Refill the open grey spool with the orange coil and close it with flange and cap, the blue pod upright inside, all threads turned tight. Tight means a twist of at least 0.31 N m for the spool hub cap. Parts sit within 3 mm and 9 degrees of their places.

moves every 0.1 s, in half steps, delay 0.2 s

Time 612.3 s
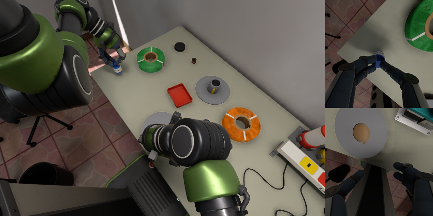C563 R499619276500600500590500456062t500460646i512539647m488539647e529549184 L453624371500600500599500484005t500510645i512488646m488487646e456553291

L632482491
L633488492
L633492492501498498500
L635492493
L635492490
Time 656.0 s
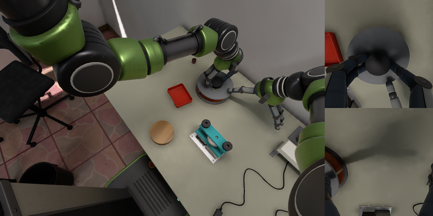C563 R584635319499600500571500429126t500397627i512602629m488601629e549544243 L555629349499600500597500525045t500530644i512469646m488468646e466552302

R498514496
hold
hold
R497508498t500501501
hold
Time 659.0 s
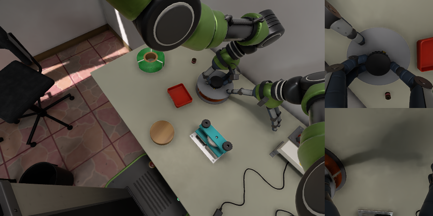C563 R584637320498600502571503429126t500396626i512602629m488601629e551543245 L555630349501600500401501490045t500530644i512469646m488468646e500539317

L500504500503616502500
L500504500502616501500
L500504500503618500500
L500504500503618500500
L500506500503616500500
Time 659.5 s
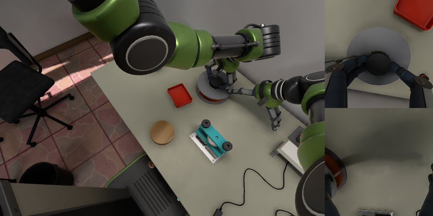C563 R584637320498600503571504429126t500398627i512602629m488601629e551543245 L555630349500600499436501577045t500531644i512469646m488469646e491545309

L500506500503616500500
Rt500502502 L501506498503616500500
L501506498503616500500
Rt500502502 L500508497501616498500
L500506497501616498500
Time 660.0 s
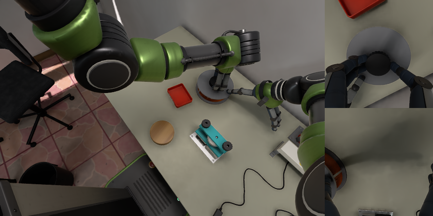C563 R584637320498600503571504429126t500397626i512602629m488601629e551542245 L555630349500600500519501598045t500531644i512469646m488469646e475550303

L500506497502594497500
Rt500504503 L501504498502556497500
hold
Rt500504503
Rt500503503
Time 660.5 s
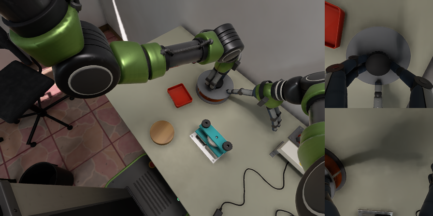C563 R584637320498600502571503429126t500397626i512602629m488601629e551542245 L555630349500600500577500564045t500531644i512469646m488469646e467552301

hold
L498504499500500500500t500483496i500515497m500515497
L498500499t500501500i500501500m500501500
Rt500505504 Lt500501500i500499500m500499500
L501500498501498498500t500502500i500497500m500497500
L500500497501488498500t500502500i500497500m500497500
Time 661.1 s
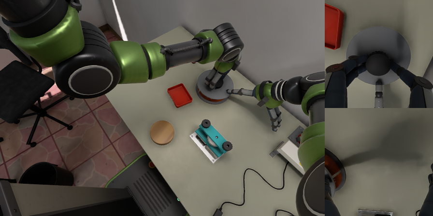C563 R584638319498600502571503429126t500395625i512602629m488601629e551542245 L555630349499600500578500563047t500532644i512469646m488468646e467552302

Rt500505504 L500500497500474500500t500507500i500492500m500493500
L498500496500450500500t500509500i500491500m500493500
L498498499500422500500t500506501i500494501m500495501
L500498500501398498500
L502498501503380500500
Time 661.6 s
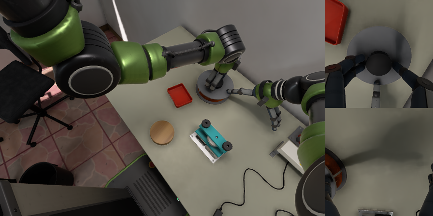C563 R584637320498600503571504429126t500397627i512602629m488601629e551543245 L555630349500600500568500574061t500539645i512461646m488461646e467552301

L502500501503372500500i500501500
L502498501502368501500
L502498501500368500500
L500498500500368500500
L500498500500368500500
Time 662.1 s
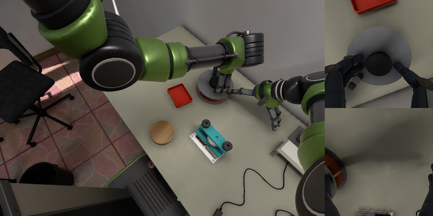C563 R584637320498600503571504429126t500397627i512602629m488601629e551543245 L555630349500600500485500599066t500542645i512459647m488459647e479549304

L498498499499368502500
L500498500499368502500
L498498499499370502500
L497498500500370500500
Rt500503502 L497498500500368500500
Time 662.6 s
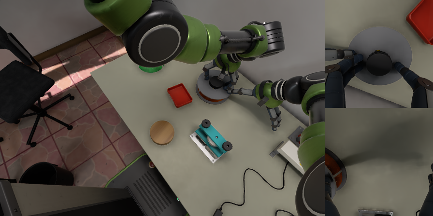C563 R584637320497600503571504430126t500397627i512602629m488601629e551543245 L555630349501600500408500539066t500542645i512459647m488459647e497541312

L497498500500368500500
L497498500499368502500
L497498500498368499500
L500498500498368499500
L498498499498370499500
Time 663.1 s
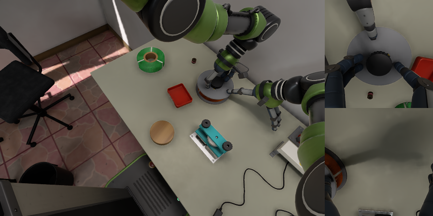C563 R584637320497600503571504430126t500398627i512602629m488601629e551543245 L555630349500600501418501442066t500542645i512459647m488459647e501537321

Rt500502501 L498498499498370499500
Rt500501501 L497498498498368499500
L497500498500368500500
L498500496501368498500
L498500499501368498500
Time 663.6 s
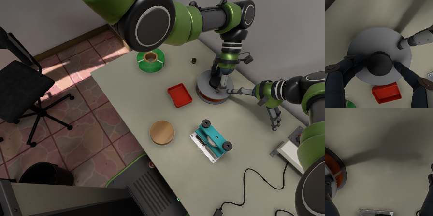C563 R584637320497600503571504430126t500398627i512602629m488601629e551543245 L555630349500600501506501400066t500542645i512459647m488459647e488543320

L497498498500368497500
L498498499500370497500
L498500496501372498500
R498512496 L500500497501380498500
R498516496t500503503 L500500497501390498500
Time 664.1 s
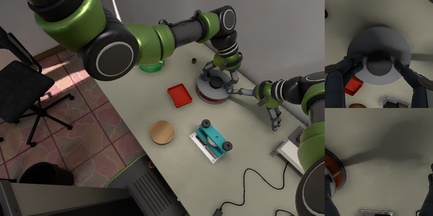C563 R584637320498600502571503429126t500396626i512602629m488601629e551543245 L555630349499600500589501453066t500542645i512459647m488459647e472550309

L503498500502420497500
L503498500501456498500
Rt500506505
R495510497t500507506
R495510497t500507506
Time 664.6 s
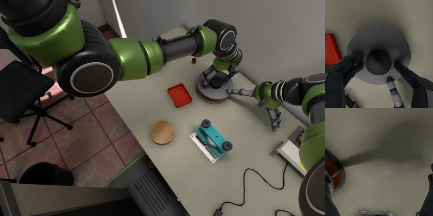C563 R584638319497600503571504429126t500394624i512602629m488601629e552542245 L555630349500600500597500524066t500542645i512459647m488459647e466552302

Rt500507505
Rt500507505 L498500499
Rt500506505 Lt500495500i500505500m500505500
L496500502
L497500505t500495500i500505500m500505500
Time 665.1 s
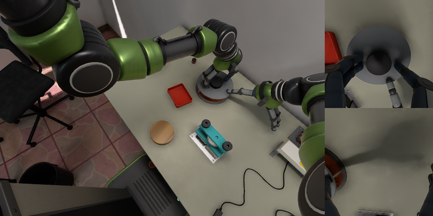C563 R584638320496600504571505430126t500398627i512602629m488601629e552542245 L555630349500600500597500526066t500542645i512459647m488459647e466552302

Lt500495500i500505500m500505500
L499500502500502500500t500495500i500505500m500505500
Lt500495500i500505500m500505500
L498500499500506500500t500501500i500505500m500505500
L498500499500514500500t500501500i500506500m500501500
